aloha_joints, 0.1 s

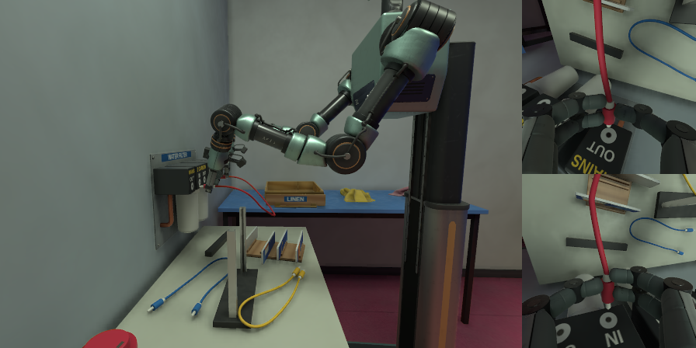R joints 40 -9 66 8 -102 -86, 621 -99 266, 4 26 -96, -8 96 26, 7, tips 0 -15 130, 12 8 131, -12 11 131. L joints 24 -5 88 18 -91 -80, 614 113 266, 33 -39 -86, -1 91 -42, 8, tips 0 14 130, 12 -10 131, -12 -12 132. Torso joints 856. Base. Camera 378 883 408, 10 -99 -13, -100 -10 -1
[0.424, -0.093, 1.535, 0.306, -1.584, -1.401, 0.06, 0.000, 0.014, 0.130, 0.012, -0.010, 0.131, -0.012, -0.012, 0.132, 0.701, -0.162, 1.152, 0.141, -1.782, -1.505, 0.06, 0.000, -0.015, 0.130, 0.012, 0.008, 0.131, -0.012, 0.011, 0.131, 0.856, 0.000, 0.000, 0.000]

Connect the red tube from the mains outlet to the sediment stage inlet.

[0.442, -0.089, 1.511, 0.311, -1.578, -1.402, 0.00, 0.000, 0.002, 0.123, 0.012, -0.002, 0.126, -0.012, -0.001, 0.126, 0.702, -0.162, 1.150, 0.141, -1.781, -1.505, 0.00, 0.000, -0.001, 0.121, 0.012, -0.002, 0.125, -0.012, -0.003, 0.124, 0.856, 0.000, 0.000, 0.000]
